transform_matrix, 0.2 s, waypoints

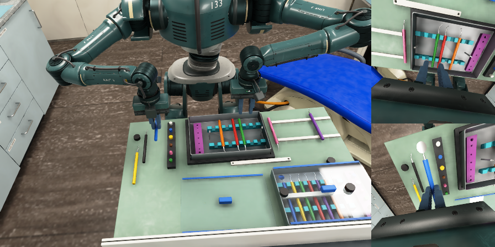R 356 -156 977, 0 0 -100, -6 100 0, 9. L 298 155 977, 0 0 -100, -1 -100 0, 24. Base. Camera 989 19 1647, -69 -8 -72, -3 100 -8
right matrix: -0.998 -0.063 0.000 0.356 -0.063 0.998 -0.002 -0.156 0.000 -0.002 -1.000 0.977; gripper: 0.009
left matrix: 1.000 -0.006 -0.002 0.298 -0.006 -1.000 -0.001 0.155 -0.002 0.001 -1.000 0.977; gripper: 0.024
base: 0.000 0.000 0.000

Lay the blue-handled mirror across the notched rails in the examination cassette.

right matrix: -0.998 -0.063 0.000 0.356 -0.063 0.998 -0.003 -0.156 0.000 -0.003 -1.000 0.977; gripper: 0.000
left matrix: 1.000 -0.006 0.000 0.298 -0.006 -1.000 -0.002 0.155 0.000 0.002 -1.000 0.977
base: -0.005 0.023 -0.027
